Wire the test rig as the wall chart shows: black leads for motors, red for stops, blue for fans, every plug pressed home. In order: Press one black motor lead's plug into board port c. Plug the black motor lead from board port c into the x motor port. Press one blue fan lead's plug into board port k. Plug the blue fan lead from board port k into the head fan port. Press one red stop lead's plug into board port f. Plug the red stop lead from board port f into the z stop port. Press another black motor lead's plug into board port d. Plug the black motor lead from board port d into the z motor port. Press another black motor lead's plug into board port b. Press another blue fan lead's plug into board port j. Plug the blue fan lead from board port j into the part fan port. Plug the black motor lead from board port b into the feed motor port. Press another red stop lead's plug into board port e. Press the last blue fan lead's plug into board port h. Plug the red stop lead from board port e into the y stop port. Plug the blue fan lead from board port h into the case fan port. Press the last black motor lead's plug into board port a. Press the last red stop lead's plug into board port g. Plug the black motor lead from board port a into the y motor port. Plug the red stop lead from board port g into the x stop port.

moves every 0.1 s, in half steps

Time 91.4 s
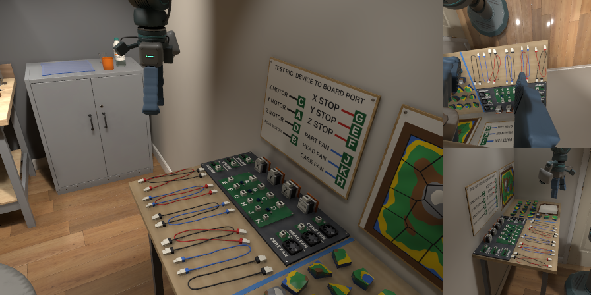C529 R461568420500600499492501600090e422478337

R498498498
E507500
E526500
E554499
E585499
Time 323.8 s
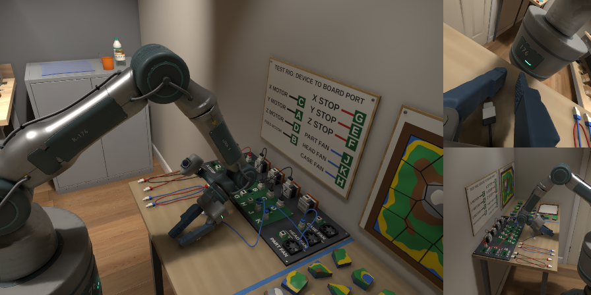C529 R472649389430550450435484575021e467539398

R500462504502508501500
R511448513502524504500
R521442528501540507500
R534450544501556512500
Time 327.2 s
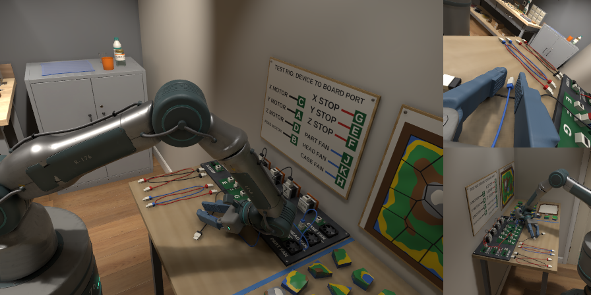C529 R491649420423536552549481585021e481552376

R494506502
R494506502
R497498500
hold
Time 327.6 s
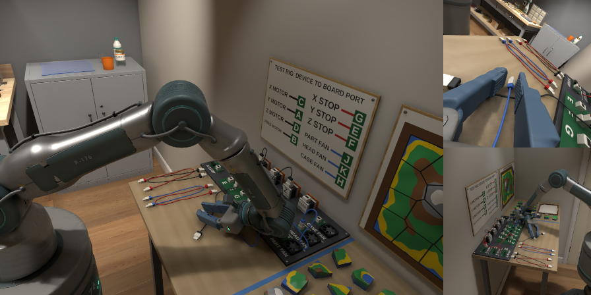C529 R491650420423537552549482585020e481552377

hold
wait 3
R498498501500500500479
hold
R497500500
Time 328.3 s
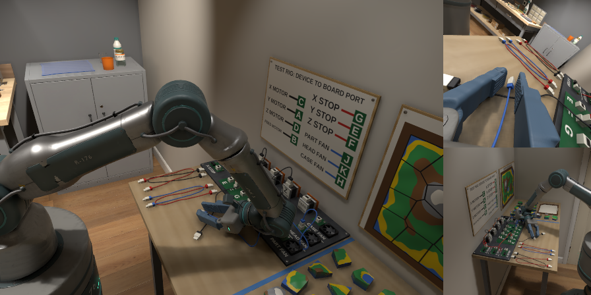C529 R491650420423537552549482585015e481552377

R499500498502500499500
hold
hold
hold
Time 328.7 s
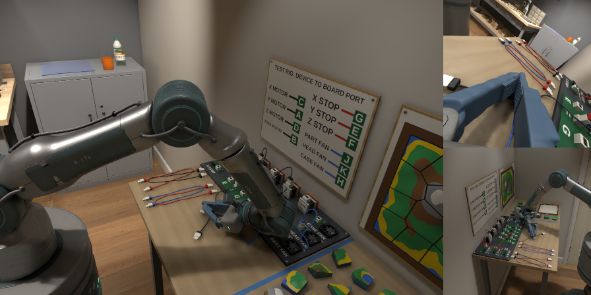C529 R491649420423536552549481585000e481552377

hold
R496498498
R497490497499500498510
R505482493500500500509
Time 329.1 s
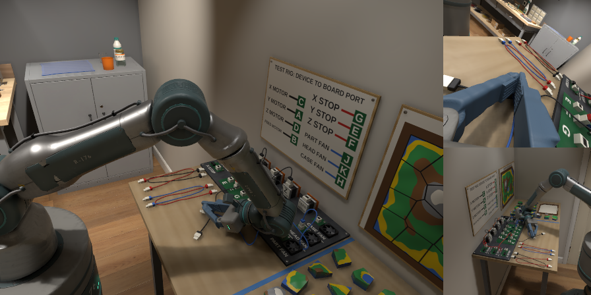C529 R491648420423537552549481585002e481551376

R512480490500500500527
R514482489
R509484493
R505488496
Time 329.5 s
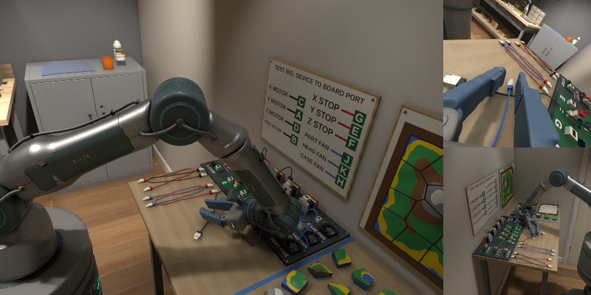C529 R493645419423537552549481585029e481550375

hold
hold
hold
hold
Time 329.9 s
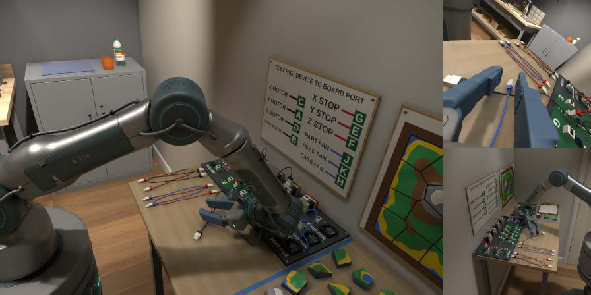C529 R494644418423537552549481585029e481550375

hold
R497498500
hold
hold
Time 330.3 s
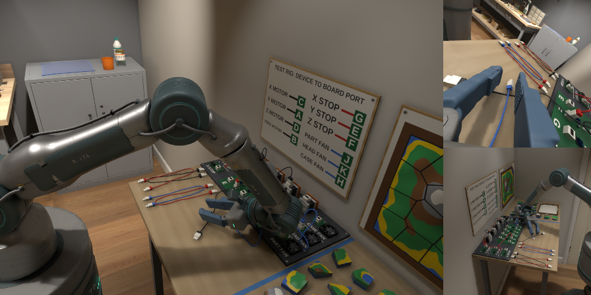C529 R494645419423537552549481585029e481550375

R497496502500500500503
R494494505497500500500
R493490508496502501500
R493492508
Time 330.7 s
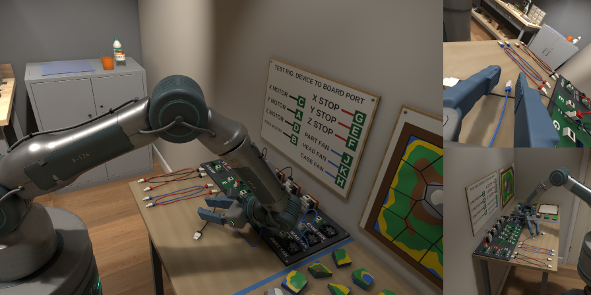C529 R493644420423537552549482585032e480549376

R493496508497502502500
R495502509
R495504507497500500500
R497508502
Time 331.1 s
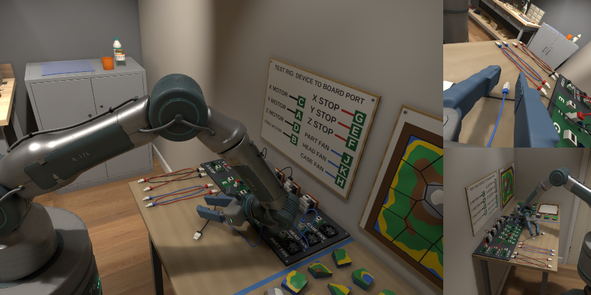C529 R492644421423538552550484585032e480549377

R496508501500500500500
R497510500
R497510500
R499510498
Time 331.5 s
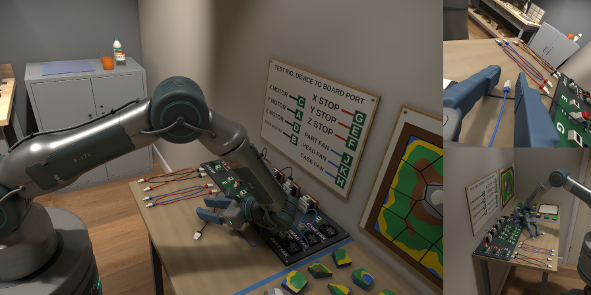C529 R492647422423537552550485585032e481550377

R499510498
R500508500
R497506500
R496504498
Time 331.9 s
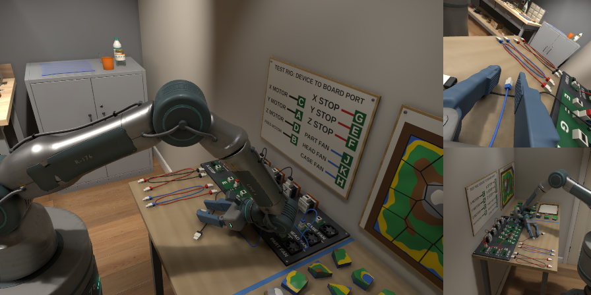C529 R492649422423537552550485585032e481552377

R495504496
R496506495
R496508495
R499498498
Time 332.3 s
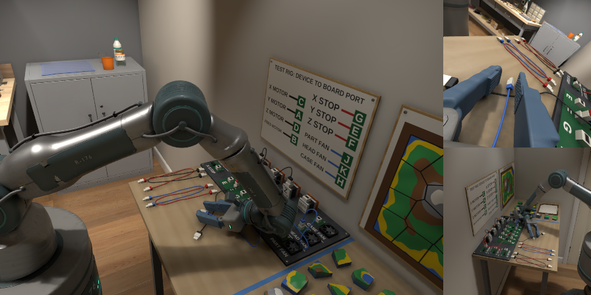C529 R492649421423537552550485585030e482552377

hold
hold
hold
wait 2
R498498497500500500469
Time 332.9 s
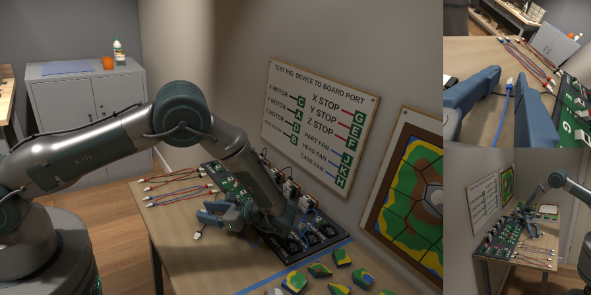C529 R492649421423537552550485585031e481552377

hold
R498500497
hold
hold
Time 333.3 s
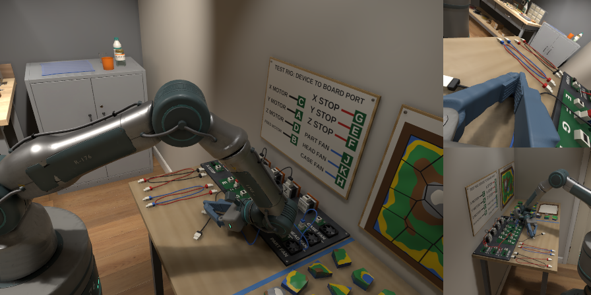C529 R492649421423537552550485585000e481552377

hold
R498504501
hold
hold
